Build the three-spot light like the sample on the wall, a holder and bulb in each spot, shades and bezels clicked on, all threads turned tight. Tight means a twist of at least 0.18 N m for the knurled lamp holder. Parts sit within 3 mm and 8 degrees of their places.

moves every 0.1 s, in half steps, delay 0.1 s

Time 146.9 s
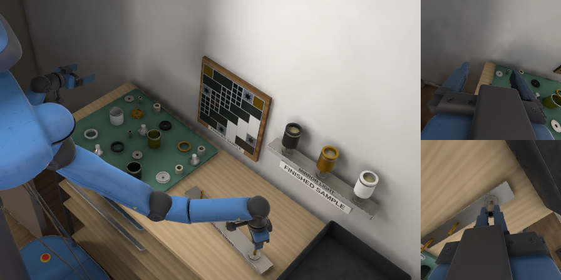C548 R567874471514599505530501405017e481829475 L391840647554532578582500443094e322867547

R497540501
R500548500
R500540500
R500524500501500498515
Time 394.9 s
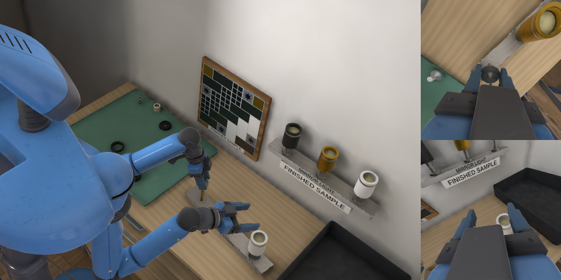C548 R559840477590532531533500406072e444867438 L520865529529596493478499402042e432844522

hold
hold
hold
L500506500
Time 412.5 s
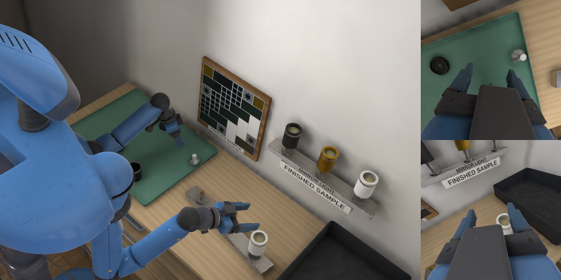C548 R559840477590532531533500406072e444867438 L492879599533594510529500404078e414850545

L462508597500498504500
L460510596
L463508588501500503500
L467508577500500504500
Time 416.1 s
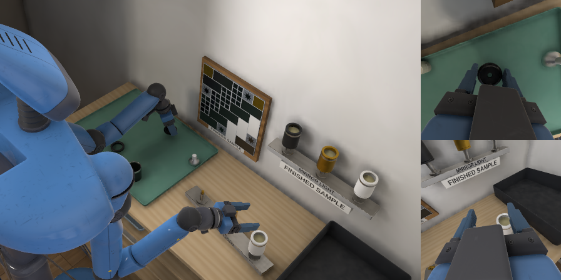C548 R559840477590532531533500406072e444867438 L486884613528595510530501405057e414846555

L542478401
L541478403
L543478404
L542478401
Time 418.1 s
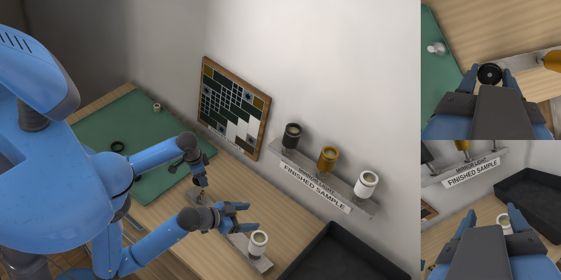C548 R559840477590532531533500406072e444867438 L518871538528595509530500405057e429847521

L513504468
L515508465
L511512472
L506514483
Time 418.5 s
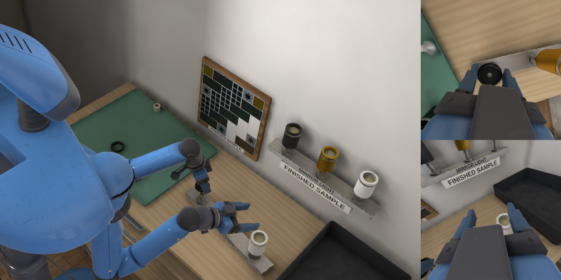C548 R559840477590532531533500406072e444867438 L521872531528595509530500405057e431846519

L502516494
L500514500
L500514500
L500512500
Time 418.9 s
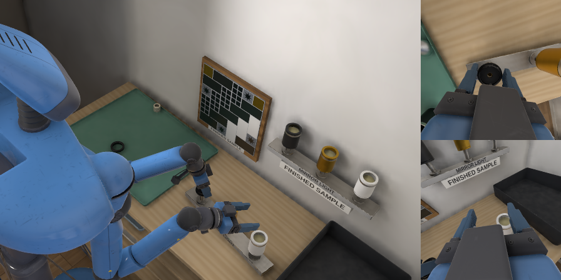C548 R559840478590532531533500406072e444867438 L522875530528595509530500405057e430846518

L498506499
hold
L500500500
hold
L500500500
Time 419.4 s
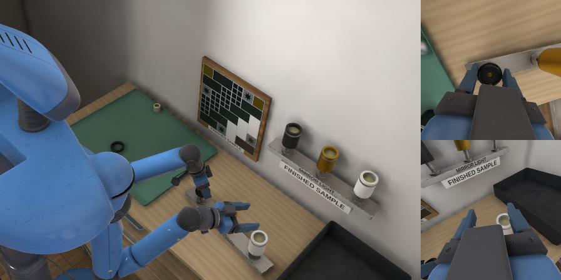C548 R559840477590532531533500406072e444867438 L522877530528595509530500405057e430847518

L500504500
L500510500
L498512499
L498512499500500500515
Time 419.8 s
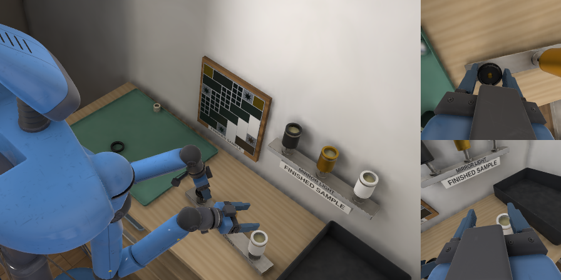C548 R559840477590532531533500406072e444867438 L522879530528596509530500405057e429847518

hold
hold
hold
hold
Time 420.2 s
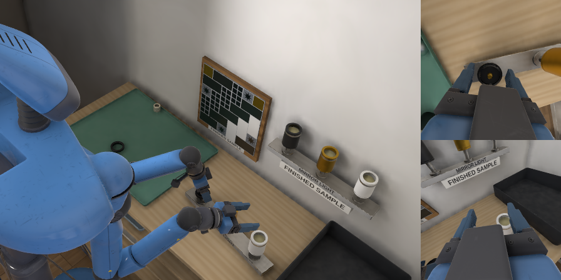C548 R559840477590532531533500406072e444867438 L522880530528596509530500405072e429847518

hold
L500486500
L499470502
L494458513501498498500
L486454529501494498500
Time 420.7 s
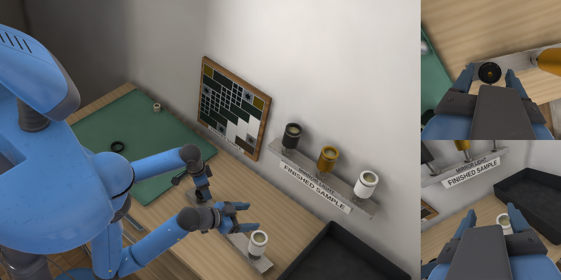C548 R559840477590532531533500406072e444867438 L521876530528595509530500405072e430847518

L476464556501492498500
L465478580501490498500
L457496593501488498500
L455506600501488498468
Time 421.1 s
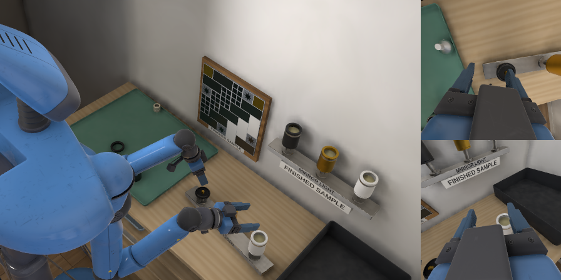C548 R559840477590532531533500406072e444867438 L516869544529595512536500407072e428847522

L454510601502488497500
L454510601504488498500
L454510601504488498500
L454508601502488497500
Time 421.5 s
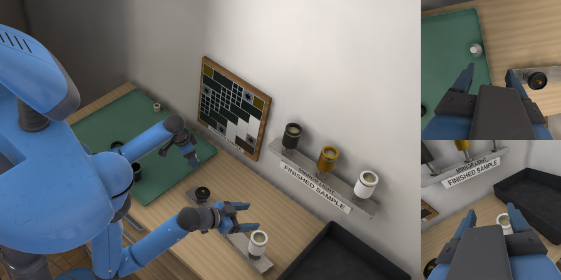C548 R559840477590532531533500406072e444867438 L506871566530594516545501410068e422851530

L454508601502488497500
L454508601502488497500
L454510601502488497500
L454510601503488499500
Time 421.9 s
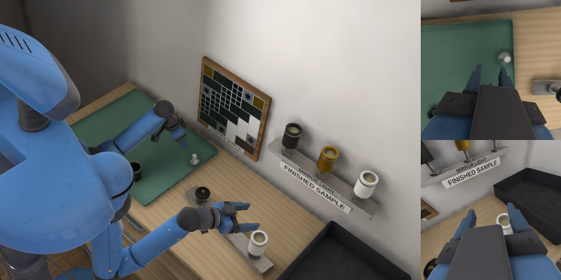C548 R559840477590532531533500406072e444867438 L496873589531593520552501415040e416852538

L454510601503488499500
L454508601502488497500
L454508601502488497500
L454508601504488498500
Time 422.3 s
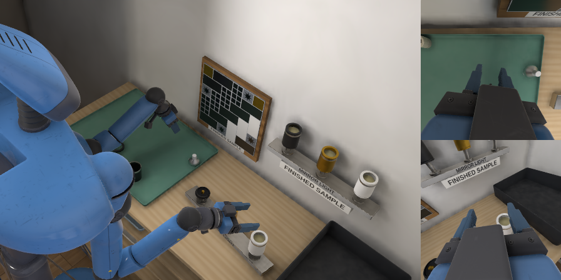C548 R559840477590532531533500406072e444867438 L486876611530592523560501420040e412850547

L454508601504488498500
L452510600502488497500
L452508600502488497500
L453508598502488497500
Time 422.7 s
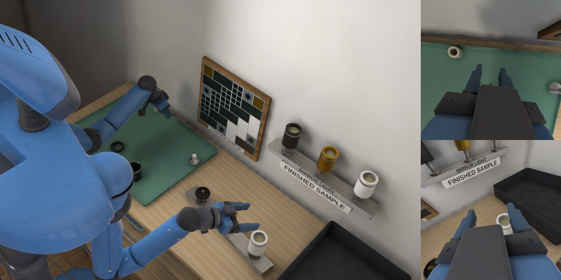C548 R559840477590532531533500406072e444867438 L476878634530591528567500426040e410847557

L458508592502490497500
L464506582504490498500
L474504559503492499500
L483502534
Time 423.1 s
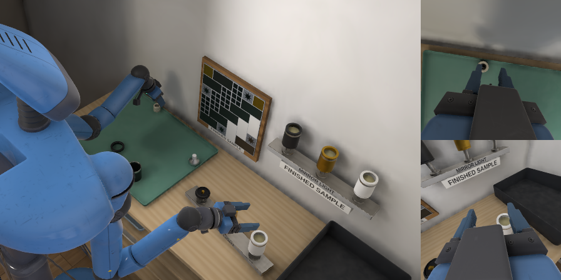C548 R559840478590532531533500406072e444867438 L467880653530590531572500431040e408840567

L493500515
L498498503
hold
hold
L500514500
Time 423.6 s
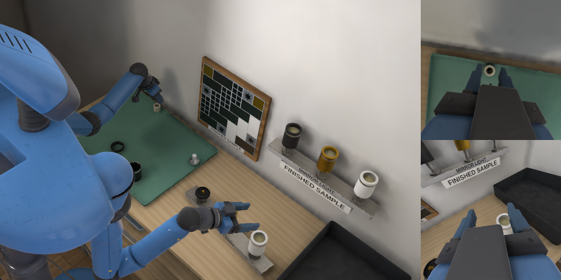C548 R559840477590532531533500406072e444867438 L466880656529590532573500432040e407838570

L498532499
L499544497500498500500
L501548498
L500538500
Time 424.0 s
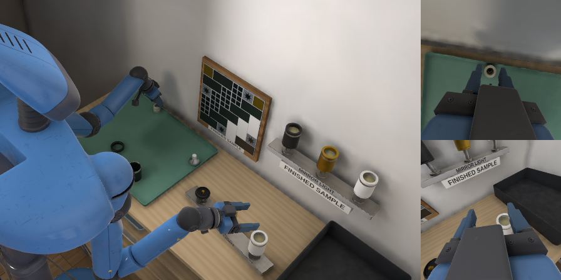C548 R559840478590532531533500406072e444867438 L466886656529590532573500432040e407838569

L500522500
L500510500
hold
hold
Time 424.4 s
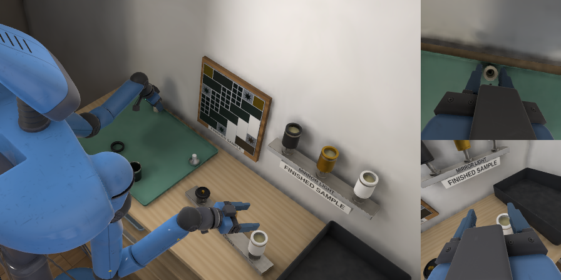C548 R559840478590532531533500406072e444867438 L466892656529590532574500432040e407839569

L498498499
hold
L500498500500500500478
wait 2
L500500500
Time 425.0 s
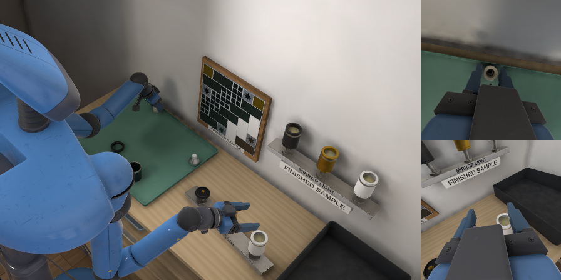C548 R559840477590532531533500406072e444867438 L466892656529590532574500432040e407839569

hold
hold
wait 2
R500496500 L500496500
R500486500e500486500 L500486500e498488499
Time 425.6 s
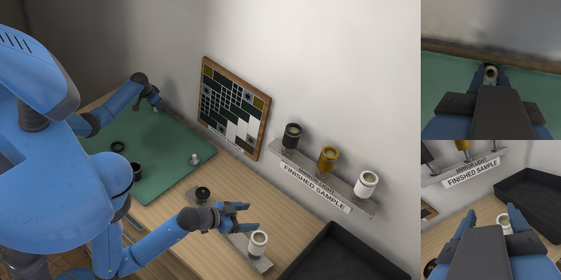C548 R559840477590532531533500406072e444867438 L466892656529590532574500432031e407839569

R500472500e498470499 L500472500e498472499
R498460499e500460500 L500458500e498462499
R498452499e506460502 L498450499e498462499
R498450499e508460503 L498450499e498462499
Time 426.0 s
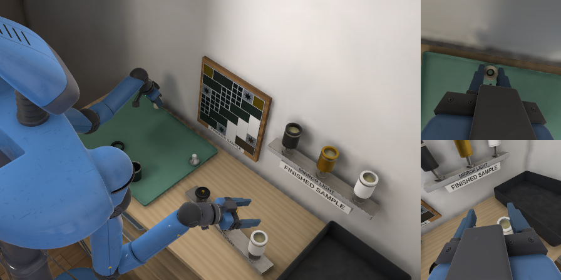C548 R559833478590532531533500406072e445862438 L466885656529590532574500432031e407834569

R500456500e502460501 L500456500e498462499
R500460500e500460500 L500462500e500460500
R500462500e500460500 L500462500e500460500
R500462500e498460499 L500460500e498462499
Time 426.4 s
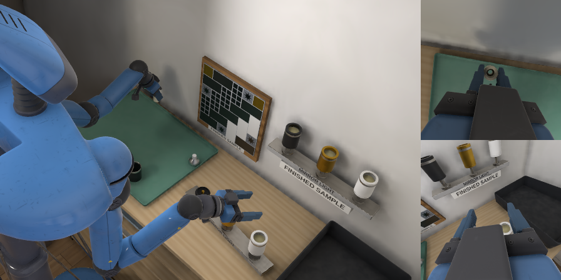C548 R559823478590532531533500406072e446853438 L466875656529590532574500432031e407825569

R501460498e500460500 L500458500e498462499
R501460498e500460500 L500460500e498462499
R500462500e498460499 L500462500e498462499
R500462500e498460499 L500462500e498462499
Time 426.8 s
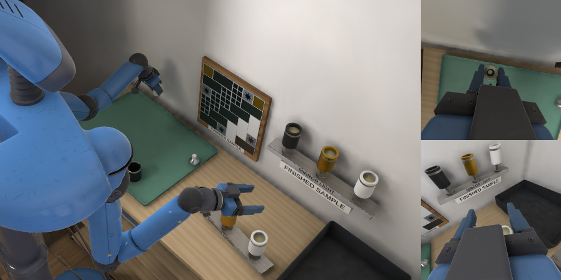C548 R559814477590532531533500406072e446844438 L466866656529590532574500432031e407816569

R498466499e496460500 L500464500e498462499
R498476499e491462496 L498476499e498464499
hold
R500498500 L500498500
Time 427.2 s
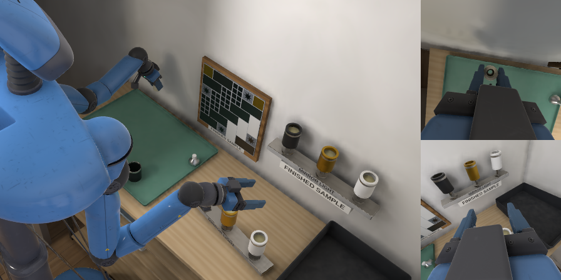C548 R559808477590532531533500406072e445836438 L465860656529590532574500432031e407808569

hold
hold
hold
L504498486501502498500
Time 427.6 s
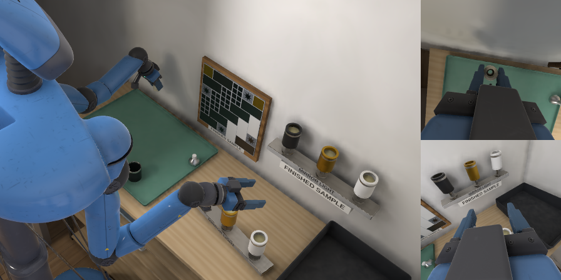C548 R559809478590532531533500406072e444835438 L466860656529590532574500432031e407807569

L511498472501506498500
L522500447500510500500
L533498426500512500500
L542500408500516500500
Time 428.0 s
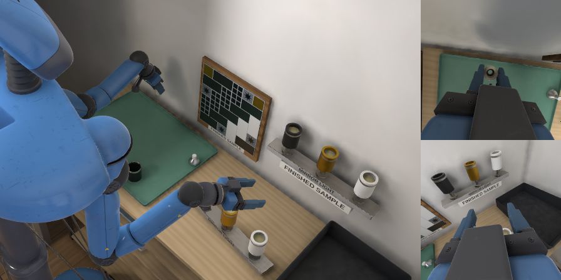C548 R559808478590532531533500406072e444835438 L469860648531590531570500428031e406811565

L546500399500518500500
L546500394500518500500
L545500396498518499500
L545502396498520499500
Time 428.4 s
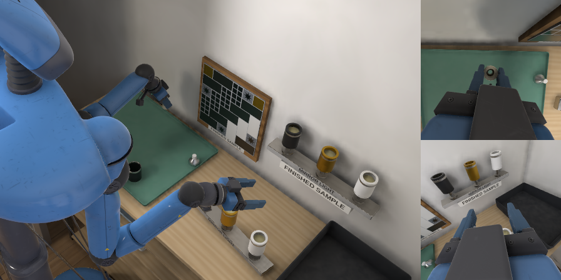C548 R559808477590532531533500406072e445835438 L479860626535590527560501420031e406819552

L546502394499520502500
L547500397500518500500
L547500397500518500500
L545502396498520499500
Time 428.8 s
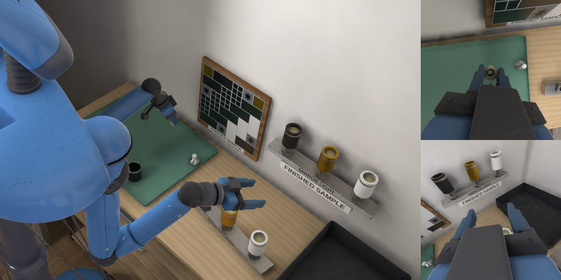C548 R559808478590532531533500406072e445835438 L489861603538590521548501412031e406824542

L545500396498520499500
L545500396500518500500
L545500396500518500500
L546502394498518499500
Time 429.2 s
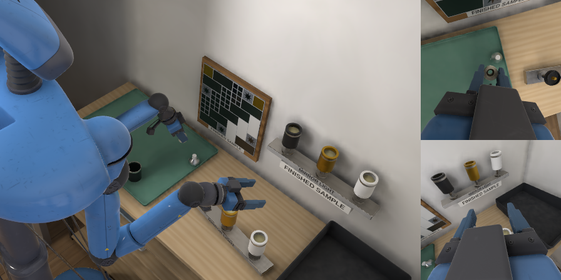C548 R559808478590532531533500406072e445835438 L499861580541590516535501406031e407826533

L546500394498520499500
L545500396500520500500
L545500396500518500500
L545500396500518500500
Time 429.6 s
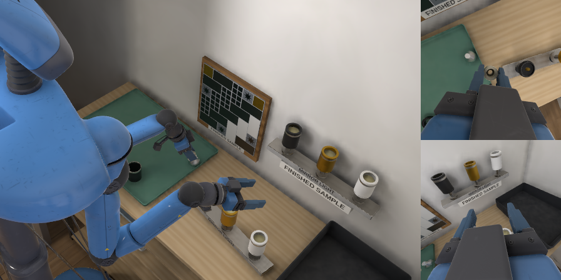C548 R559808477590532531533500406072e445835438 L509861556543590510521501402031e409827526

L544500398500518500500
L542504406498518499500
L535508420498516499500
L522514447500510500500
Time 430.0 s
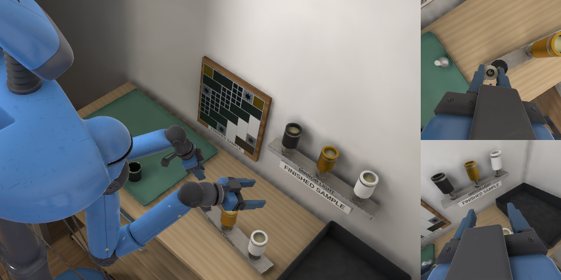C548 R559808477590532531533500406072e445835438 L518862535544590504508500400031e414825520

L510516473500506500500
L504512491
hold
hold
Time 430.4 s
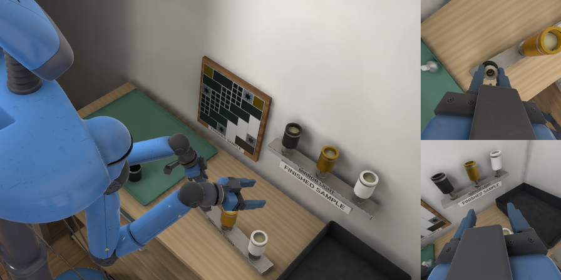C548 R559808477590532531533500406072e445835438 L520865529544590502504500400031e416824518

hold
L498508499
L498520499
L498524499
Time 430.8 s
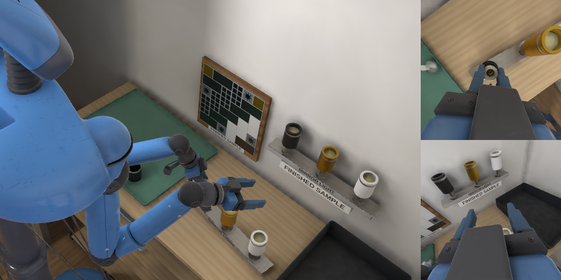C548 R559808477590532531533500406072e445835438 L520867529544590502504500400031e416824518

L497522501
L499520502
L500516500
L500514500
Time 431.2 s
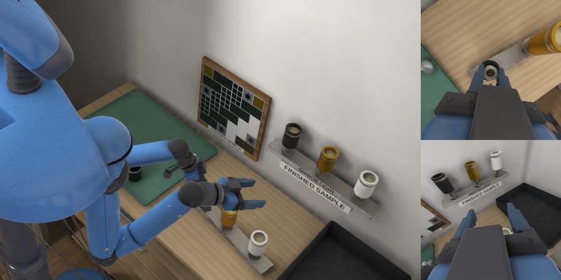C548 R559808478590532531533500406072e445835438 L520872529544590502504500400031e415825518

L500512500
L500506500
hold
hold
L500504500
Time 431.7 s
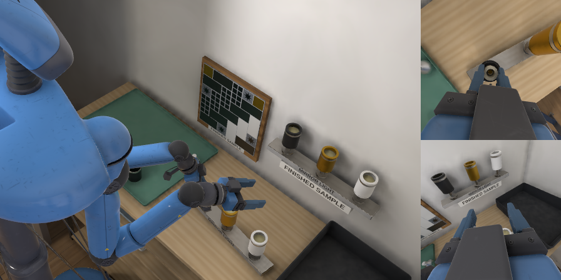C548 R559808477590532531533500406072e445835438 L520874529544590502504500400031e415825518

L500508500500500500516
hold
hold
hold
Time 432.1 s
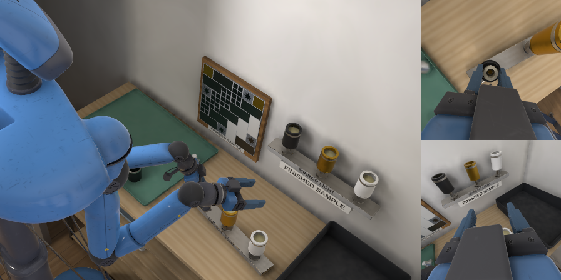C548 R559808477590532531533500406072e445835438 L520875529543590502504500400043e415825518

hold
hold
hold
hold
L498500499500500504500
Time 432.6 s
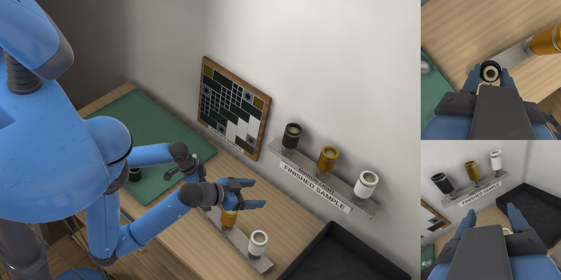C548 R559808477590532531533500406072e445835438 L520875529544590502504500400047e415825518

L500500500498500511500
R500500500 L500502500498500518500
L498504499499500528500
L498504499498500532500
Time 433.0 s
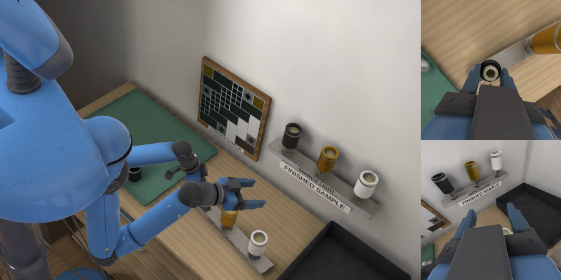C548 R559808477590532531533500406072e444835438 L520875529537593501504500400047e419822519

L497502501499500535500
L497502501499500535500
L497498501498500529500
L497498501498500522500
